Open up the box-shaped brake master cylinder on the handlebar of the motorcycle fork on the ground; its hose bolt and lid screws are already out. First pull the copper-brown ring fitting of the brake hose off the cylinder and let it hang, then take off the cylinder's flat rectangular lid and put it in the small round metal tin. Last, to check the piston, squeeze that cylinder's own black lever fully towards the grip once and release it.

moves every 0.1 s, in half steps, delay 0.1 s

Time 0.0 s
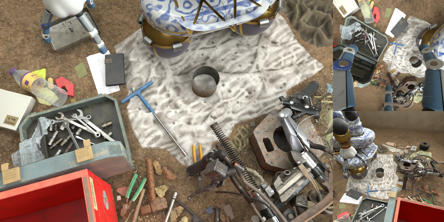C568 R442647364500600500596500529142t500418647i571541647m429541647e477534419

hold
R516504488498500499500t500506500i495497500m505497500
R543512469496500495500t500512500i490494500m510494500
R563518453492502493500i490494500m510494500
R571522446489502491500t500509499i491495499m509495499
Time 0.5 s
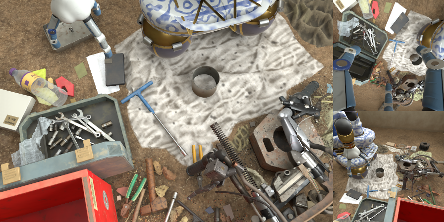C568 R448648360502600497596499529131t500427647i564537647m436537647e477534418

R575524443490502490500t500506500i491495500m509495500
R576522442490502490500t500506500i490495500m510495500
R579522441490502490500t500506500i490494500m510494500
R576522442489502491500t500507500i490494500m510494500
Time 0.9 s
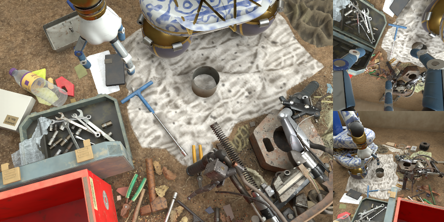C568 R465653347509599490596494527108t500435647i553531647m447531647e478536412

R577524440489502491500t500507500i490494500m510494500
R576524442489502491500t500508500i490494500m510494500
R576524442490502490500t500508500i490494500m510494500
R577524440488500489500t500509500i490494500m510494500
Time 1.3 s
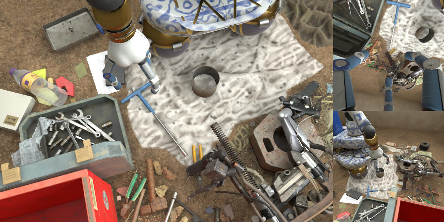C568 R481658335515597483596490526085t500444647i541524647m459524647e479540404

R576522442487500490500t500509500i489494500m511494500
R576522442489502491500t500509500i489494500m511494500
R576522442489502491500t500512500i489494500m511494500
R576524442489502491500t500512500i489494500m511494500
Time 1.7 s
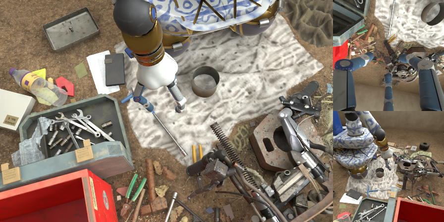C568 R498663322522595476595485527059t500455647i529517647m471517647e480545395

R575522443489502491500t500512500i495497500m505497500
R576524442490502490500t500512500i495497500m505497500
R578524443490502490500t500512500i497498500m503498500
R576522442489502491500t500503499i495497498m505497498
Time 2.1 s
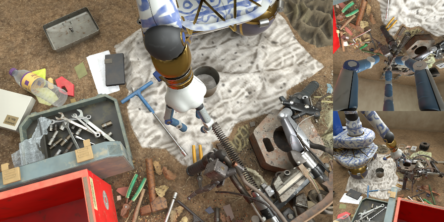C568 R515668309528591469594480527037t500470647i521513647m479513647e484552385

R576526442487502490500t500509496i485491493m515491493
R573534442487502490500t500504500i499500500m501500500
R563544448489502491500t500507499i495497498m505497498
R548550458490502492500t500510497i491495495m509495495
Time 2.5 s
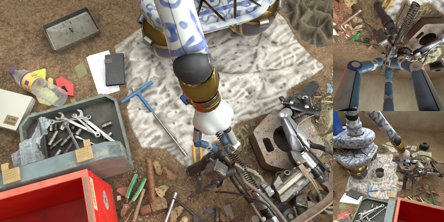C568 R531675297533586462593476527019t500478645i513508644m487508644e489561375

R531544474491502495500t500498501i504502502m496502502
R518532485493502496500t500497502i507504503m493504503
R507520492
R502512497
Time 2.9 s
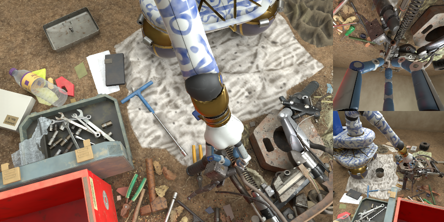C568 R537683291536583457593473527022t500479646i516509645m484509646e492571369

R501506498
R500502500
hold
hold
R501504498
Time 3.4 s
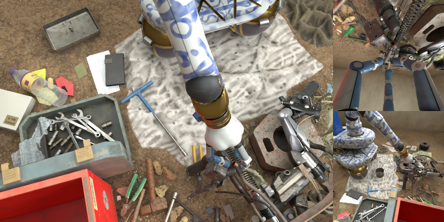C568 R537684291536583457593474527027t500478647i518511646m481511646e492573369

R513522489
R522540480498502499500
R523546479
R521542479
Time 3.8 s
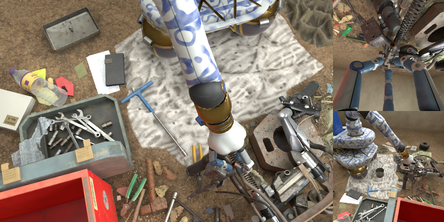C568 R540689289536582457593473527027t500478647i519511646m481511646e494577366

R517536482
R514526487
R507514492
hold
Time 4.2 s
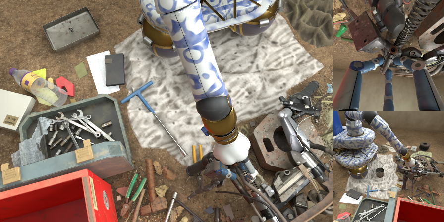C568 R544697285536582456593473527027t500478647i519511646m482511646e497585363

R500500500
hold
R500500500499500502500t500503500i498499500m501499500
R503500499498496503500t500505500i496498500m503497500
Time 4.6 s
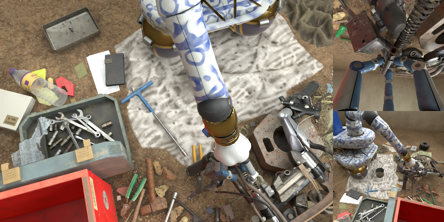C568 R544697285536582456593474526027t500478647i519511646m482511646e498586363

R505502498497490505500t500505500
R505504498494488506500t500505500i496498500m504498500
R504504497494490506500t500505500i496498500m504498500
R503502499498494503500t500505500i496497500m504498500
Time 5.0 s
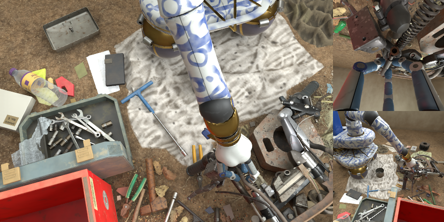C568 R545698284536582456592478533018t500484647i515509646m485509646e499586362

Rt500500499i496497500m504498500
Rt500499499i496497500m504498500
Ri496498500m504498500
Ri496498500m504498500
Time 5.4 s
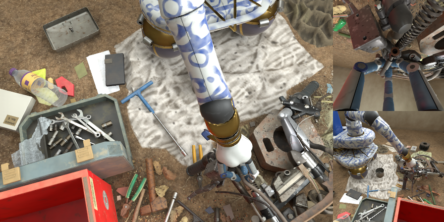C568 R545698284536583456591479535011t500484647i510506647m489506647e499587362

Ri496498500m504497500
Ri496497500m504497500
Ri496498500m504497500
Rt500503499i496498498m504498498
Rt500509497i490495493m510495493
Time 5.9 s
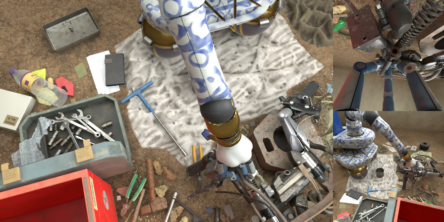C568 R545698284536583456591479535005t500484647i507503647m493503647e499587362

R496498503t500514493i483491487m517491487
R493494505t500515492i481490486m519490486
R490490506t500514493
R490486506t500512494m518492488
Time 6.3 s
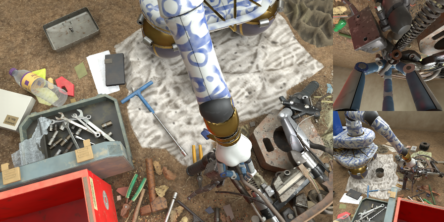C568 R544698285536583456591479535000t500488645i505500645m495501645e499586362

R493476505
R503468506
R527474517
R548486529
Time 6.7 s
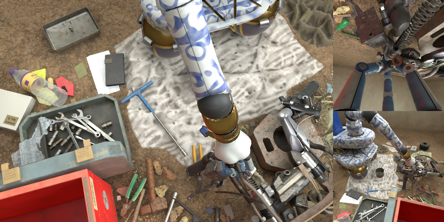C568 R544693286536582456591479535000t500489645i505500645m494501645e498582363

R563502535500500500500t500496502i499502502m499503502
R569518532i497501502
R559534521m499502501
R543546513t500500501i495499499m502500499
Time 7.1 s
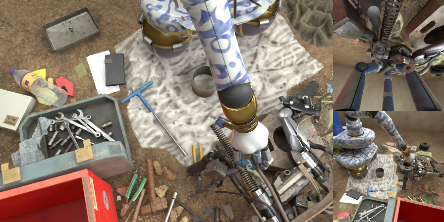C568 R556694292536582456591479535002t500486646i506502647m492503647e507577361

R528548504t500507497i491495493m510495494
R516538500t500513494i484491488m517491489
R507520499t500515492i481490485m521489486
Rm520491487
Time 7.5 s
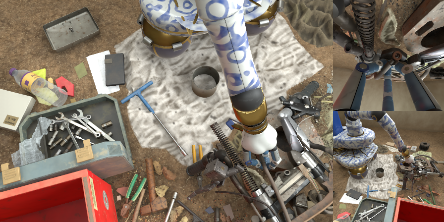C568 R563703293536583456591479535000t500489646i504501646m493501646e514584358

Rt500497501i500502500m501503500
Rt500499501i497500499m502502500
Rt500499500i496500498m504501499
R500498500t500494501i505504500m496505500
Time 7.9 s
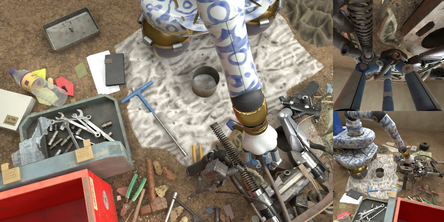C568 R563704293536582456591479535001t500488646i505501647m492502646e514585358

R499496502t500484501i519512501m483512501
Rt500480501i526516500m477515500
R499496502t500482499i523514500m479512500
R498494503t500487499
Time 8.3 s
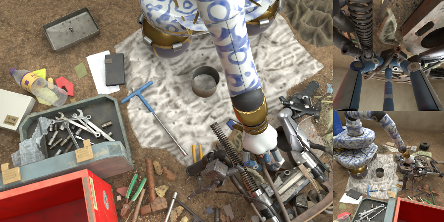C568 R563703293536582456591479535029t500474647i518510647m481511647e514584358

R495488504t500494500
R494470506t500498500
R488452509m499501500
R475442511502506501500
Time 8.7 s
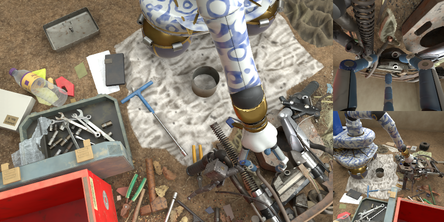C568 R562700294536582456591479535057t500463647i532518647m469518647e513581359

R459442512503512502500
R446456507507522504500
R436470503510530506500
R435480503512534507500
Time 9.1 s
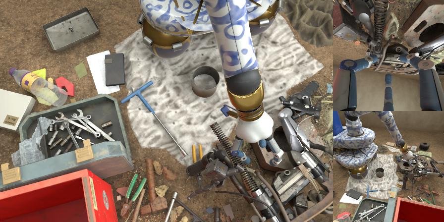C568 R554689296530584455594480526058t500463646i532518647m468518647e512568363

R431482501512534507500
R433484502512534507500
R433484502512534507500
R432484499512534507500
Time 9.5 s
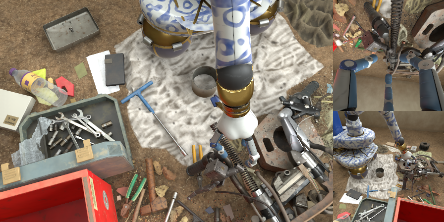C568 R539685297516589457598483501058t500463646i532518647m468519647e517560365

R436492499511534509500
R445512499511532509500
R459528500510528508500
R478530499506522506500
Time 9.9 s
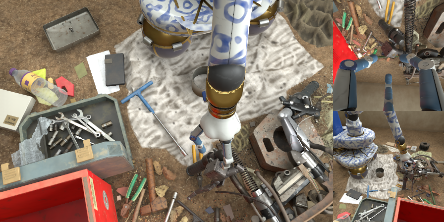C568 R525684297502593462596488475058t500463646i532518647m468519647e524558365

R494522499504514505500
R500516500503508502500
R502510501
hold
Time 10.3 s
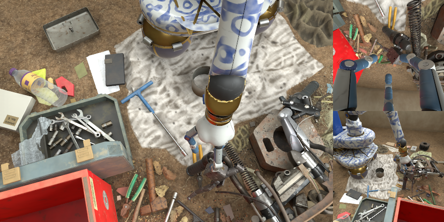C568 R522690297495594466593492464058t500463646i532518647m468519647e530562362

hold
R504516493
R505534487
R505540487
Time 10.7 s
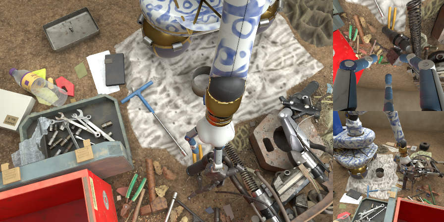C568 R523691296495594466593492464058t500463646i532518647m468519647e530564362

R504532489
R501526489
R499520493
R500512496
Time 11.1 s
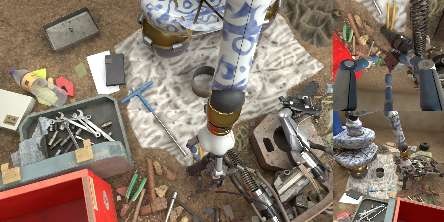C568 R524699294495594467593492464058t500463646i532518647m468519647e531572359

hold
hold
Ri502501500
Rt500502500i499499500m502498500
R500500500t500508500i493496500m507496500
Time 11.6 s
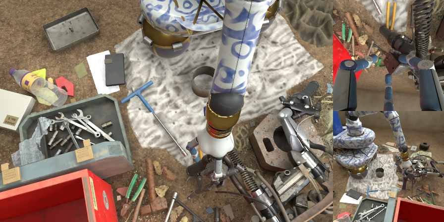C568 R524700293495594466593492464056t500463646i530518646m468519647e531573359

R498502499t500511500i492495500m510494500
Rt500504499i495497499m506497498
R497502501t500507497i488493495m511493495
R497502501t500511495i481490491m518490491
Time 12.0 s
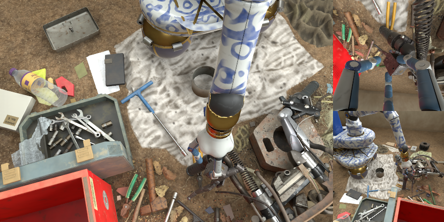C568 R524701293495594466593492464043t500472646i526515647m474515646e531574358

Rt500512495i480489491m519489491
Rt500508497
Ri482495493m518495493
hold
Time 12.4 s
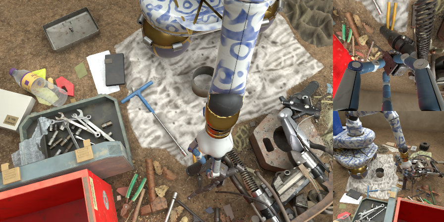C568 R523701293495594466593492464029t500483641i524507644m475507644e531574358

hold
Rt500499500
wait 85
R497498501
R494496503
R489490508
R483484511502498501500
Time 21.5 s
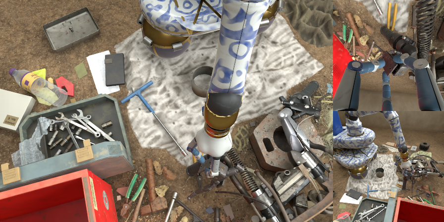C568 R522701294495594466593492464029t500483641i524506644m475507644e530573359

R472468517503488502500e474468510
R463456525508476502500e454456518
R465450538511468501500e445448524
R471454552512466502500e448448528
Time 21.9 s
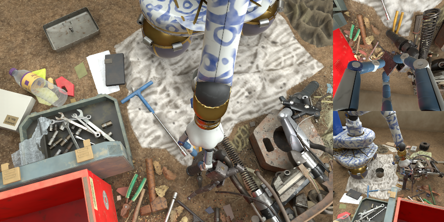C568 R516693298497595469597495475029t500483641i524506644m475506644e524567361

R486468566514464503500
R502484574514464503500
R511496579512464502500
R515500579512466502500
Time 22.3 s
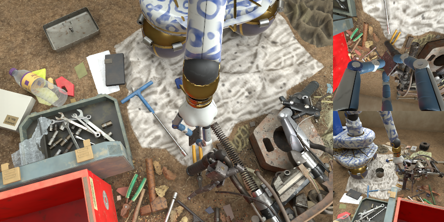C568 R514688313502597478600498500029t500483641i524506644m475506644e516557367

R520502580515466502500
R518502579515464502500
R518502579514464503500
R518502579512464502500
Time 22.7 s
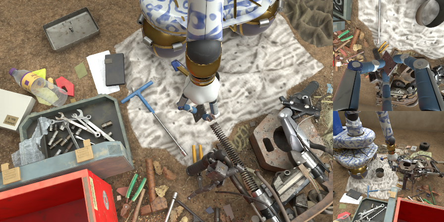C568 R518688330505599488596499526029t500483641i524506644m475506644e514552370

R519506577512466502500
R517512576514466503500
R517520576514464503500
R516528573512464502500
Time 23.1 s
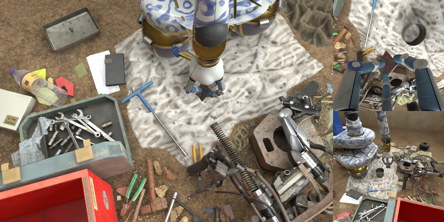C568 R522690347504600498586498550029t500483641i524506644m475506644e515549371

R517536571512464502500
R517542569514466503500
R516550562514466503500
R514554558511466504500
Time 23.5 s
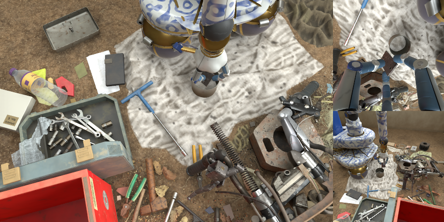C568 R525698362501600508571494571029t500483641i524506644m475506644e521554368

R514554553511466504500
R512548548510468503500
R507536536508476502500
R505522524506486501500
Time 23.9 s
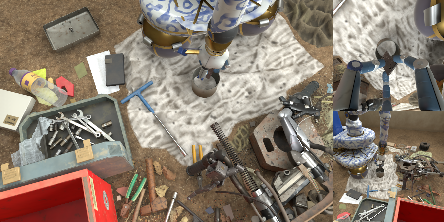C568 R528709373497599515552489585029t500483641i524506644m475506644e531565361

R503514511503492502500
R502508505
R501502503500498500500
hold
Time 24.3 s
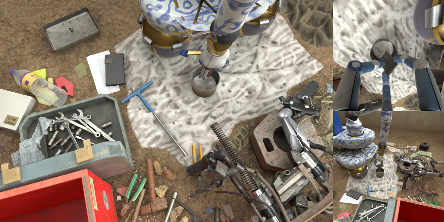C568 R528712376495598517547487587029t500483641i524506644m475506644e535569360

hold
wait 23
R500504500
R500526500
R500550500
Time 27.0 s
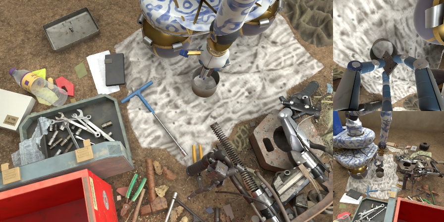C568 R528713376495598517547487587029t500483641i524506644m475506644e535569360

R500556500
R500552500
R498542499
R498534499
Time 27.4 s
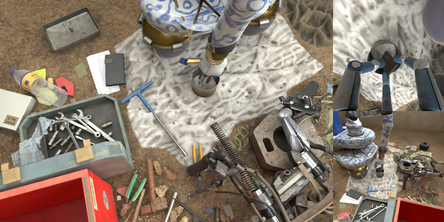C568 R528724376495598517547487587029t500483641i524506644m475506644e537581357

R500528500
R500522500
R500512500
hold
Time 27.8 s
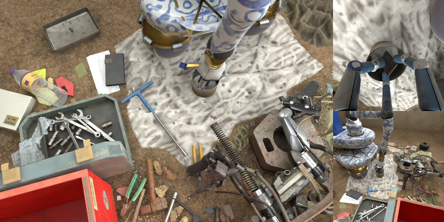C568 R528730376495598517547487587029t500483641i524506644m475506644e537587356

hold
hold
R500498500t500499501i485495494m515495494
R500496500t500493503i493500498m507500498
R500496500t500484505i504507501m496506501
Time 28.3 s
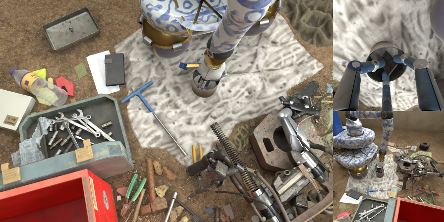C568 R528730376495598517547487587029t500483641i524506644m475506644e537588356

R500496500t500481504i510511502m491510502
R500494500t500486503i511511502m490511502
R500490500i507510502m494510502
R500482500t500496501i503506501m495508501
